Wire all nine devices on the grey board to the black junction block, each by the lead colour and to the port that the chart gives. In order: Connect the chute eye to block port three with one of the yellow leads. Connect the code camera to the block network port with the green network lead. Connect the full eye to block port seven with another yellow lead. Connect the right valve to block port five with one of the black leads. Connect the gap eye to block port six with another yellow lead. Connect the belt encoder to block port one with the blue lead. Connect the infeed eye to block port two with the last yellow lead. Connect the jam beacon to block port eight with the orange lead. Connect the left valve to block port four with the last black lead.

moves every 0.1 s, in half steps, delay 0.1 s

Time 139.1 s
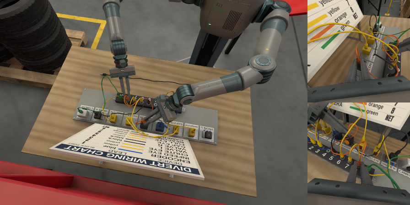C566 R469714350513570430402500482013e451647481 L493710315434570475464499593013e619648358

hold
hold
R504510502 L504512502
R504528502 L504530502
R504534502 L504536502
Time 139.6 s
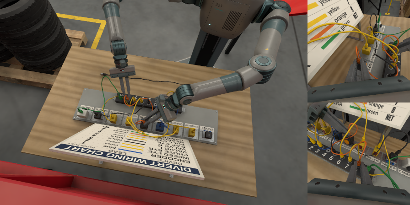C566 R469714350512571430402500483013e451646480 L493710315434571475464499593013e619648358

L504536502500500498500
R504520502 L504520502
R504504502e502494490 L504504502
R504498502e502490492 L504500502
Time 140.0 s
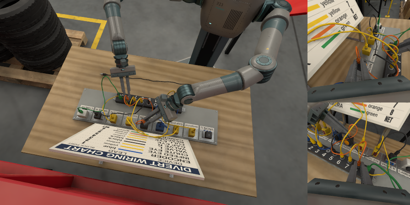C566 R469714351512568428401499483013e451648481 L493710315432568473463500593013e619649358

R504498502506498500511e502490492 L504498502502500494511
hold
hold
hold
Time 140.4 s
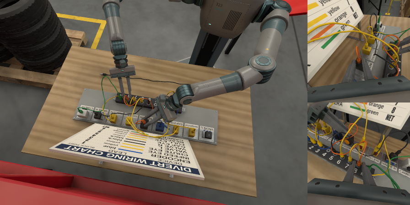C566 R469714350513570430402500482024e451646480 L493710315434571474463500593024e619648358

hold
R502496502
hold
hold
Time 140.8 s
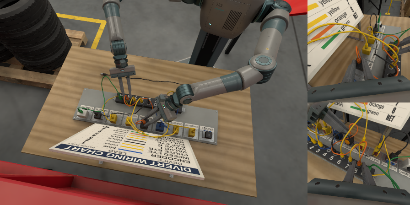C566 R469713351513570430402500482024e451646480 L493709315434571474463500593024e618648358

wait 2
R502486512 L514486506
R500474526 L528470512
R496452550504498502500 L560436524502502498500
R492436568508494502500 L588408538504502494500e580412478
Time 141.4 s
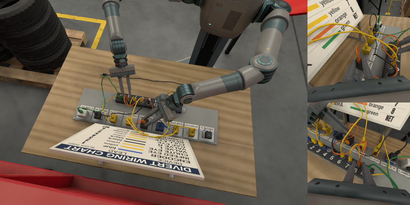C566 R469712352513570430402500482024e450646482 L495708315434571474463500593024e620646358

R494430574512490502500 L610388547504504488500
R494432572516486504500 L616382551506506484500
R494440570520484504500 L618386553508506480500
R490448566524480506500 L616396557510508476500
